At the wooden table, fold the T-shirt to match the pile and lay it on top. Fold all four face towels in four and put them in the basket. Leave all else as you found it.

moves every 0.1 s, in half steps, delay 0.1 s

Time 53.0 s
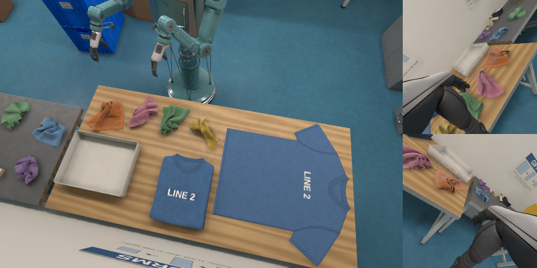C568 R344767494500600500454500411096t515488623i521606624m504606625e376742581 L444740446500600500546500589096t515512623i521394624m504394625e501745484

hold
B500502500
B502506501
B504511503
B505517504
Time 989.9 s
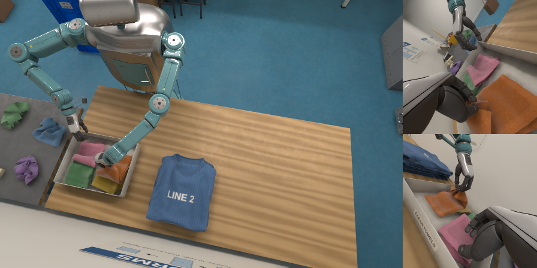C568 R343773359512598487514485402029t515525624i521569625m504569625e282710438 L382771317494597478598502479003t516461622i522443624m504441625e453717372

L508522519508504498500
L506520519510504498500
L506520519510504498500
L506520521507506496500
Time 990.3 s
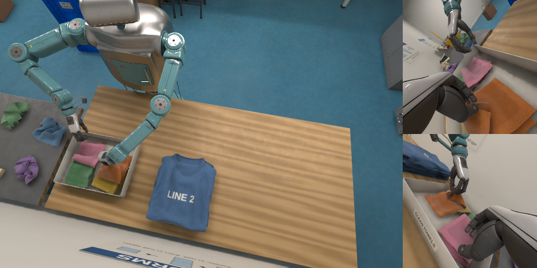C568 R343773359512598487514485402029t515525624i521569625m504569625e282710438 L383776321494599484597502476003t516461622i522443624m504441625e454720373

L508520519507506496500
L506520519508506498500
L506520521508506498500
L506518519507506496500
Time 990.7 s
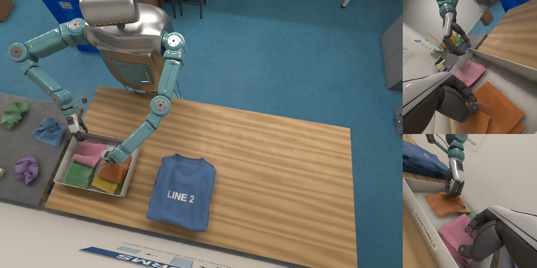C568 R343773359512598487514485402029t515525624i521569625m504569625e282710438 L384780325496599490596502472003t517461622i522443624m504441624e453722373

L505514517507504496500
L503510514506504499500
L504506509
L503504504
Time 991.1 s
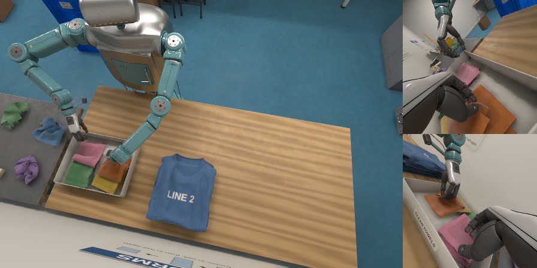C568 R343773359512598487514485402029t515525624i521569625m504569625e282710438 L385784329497600495595501469003t517461622i522443624m504441624e453724374

hold
hold
hold
L500502502
L503504505502502500500
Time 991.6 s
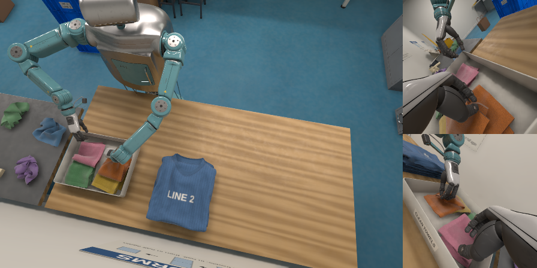C568 R343773359512598487514485402029t515525624i521569625m504569625e282710438 L386784329497600496595502469003t517461622i522443624m504441624e454724374

L506506509502504500500
L506508509502504500500
L508512509502504498500
L508512509502504498500
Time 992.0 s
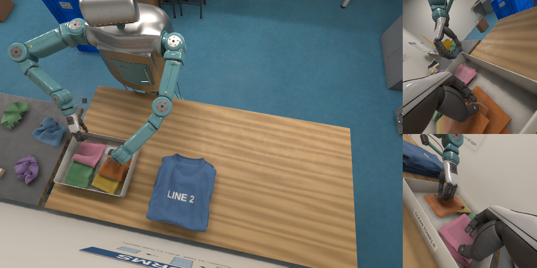C568 R343773359512598487514485402029t515525624i521569625m504569625e282710438 L387785331497600497594502467003t517461622i522443624m504441624e455725374

L506510509502504500500
L505510507502504500500
L505512507500504500500
L504514507500504500500
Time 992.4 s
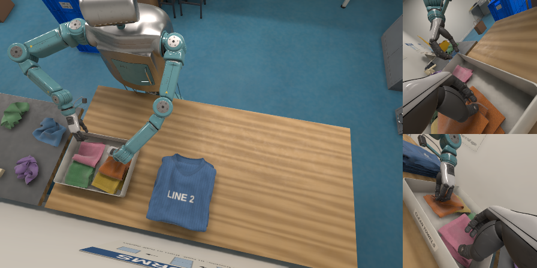C568 R343773359512598487514485402029t515525624i521569625m504569625e282710438 L388788333498600498593501464003t517461622i522443624m504441624e455726374

L503514505502504500500
L501512504502504500500
L501508504
L502506502t500488496i499509497
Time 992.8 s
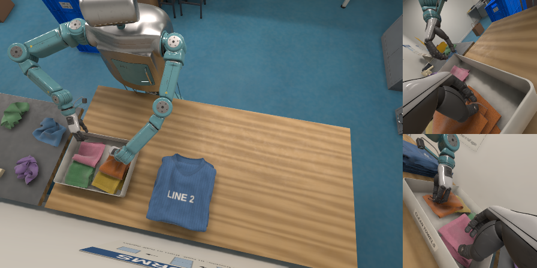C568 R343773359512598487514485402029t515525624i521569625m504569625e282710438 L389790334498600499592501461003t517461622i522443624m504441624e454728375

Lt500490497i499508498m501503499
L500502500t500491498i499507498
Lt499495498i499504498m500501499
Lt499503500i500498499m500498500
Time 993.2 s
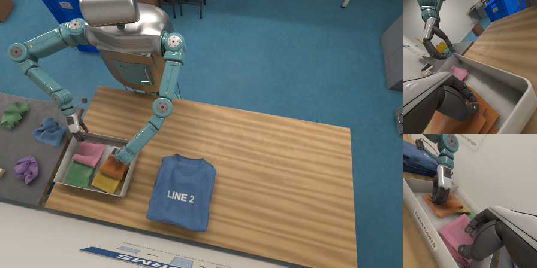C568 R343773359512598487514485402029t515525624i521569625m504569625e282710438 L389791334498600499592501461004t517461623i521443625m504441625e455728375

Lt498509501i500494500m500495500
Lt498510502i500494501m500495501
Lt498509502i500495501
Lt499508501i500496500m500497500
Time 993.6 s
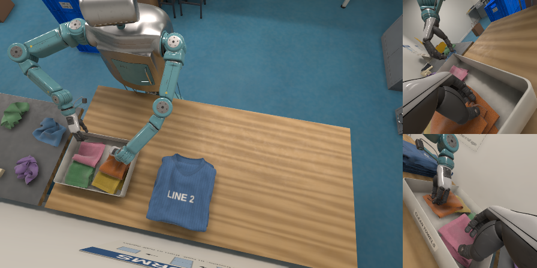C568 R343773359512598487514485402029t515525624i521569625m504569625e282710438 L389791334498600499592501461017t515469624i521437625m504437625e455728375

Lt499509500i500495500m500496500
Lt500508500i500496500
Lt500506500i500498500
Lt501505500i500498500m500497500
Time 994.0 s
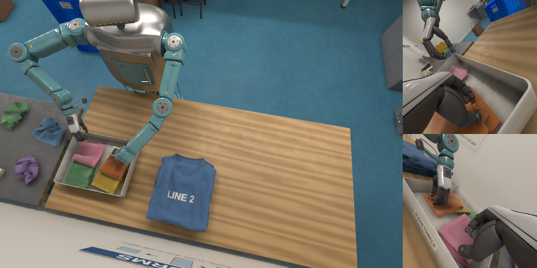C568 R343773359512598487514485402029t515525624i521569625m504569625e282710438 L389791334498600499592501461030t514477625i521432625m504433625e455728375

Lt501507499i500496500m500495500
hold
Lt500501500i500497500
Lt500500501i500496500m500496500
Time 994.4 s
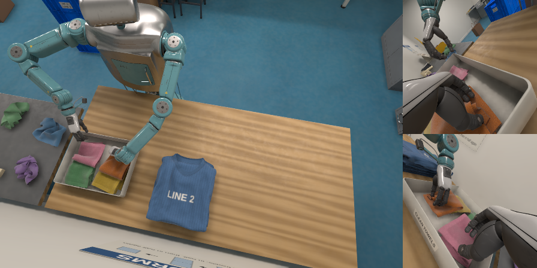C568 R343773359512598487514485402029t515525624i521569625m504569625e282710438 L389791334498600499592501461040t515484624i521428625m504428625e455728375

Li500495500m500495500
Lm500496500
hold
Lt500502500i500498500m500498500
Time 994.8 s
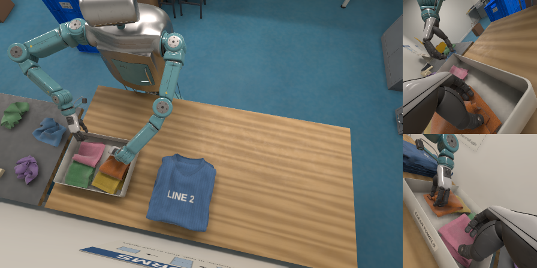C568 R343773359512598487514485402029t515525624i521569625m504569625e282710438 L389791334498600499592501461045t515483625i521423625m504423625e455728375

Lt500505500i500495500m500495500
Lm500496500
Li500497500
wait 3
L500494500
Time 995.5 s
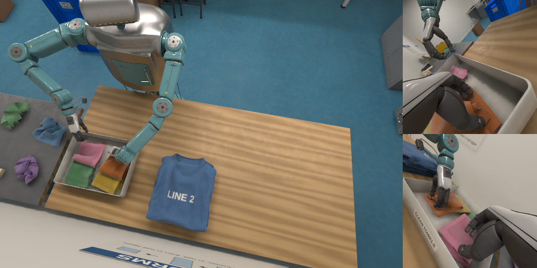C568 R343773359512598487514485402029t515525624i521569625m504569625e282710438 L389791334498600499592501461053t515487625i521419625m504419625e455728375

L500490500
L500482500
L500476500
L500474500
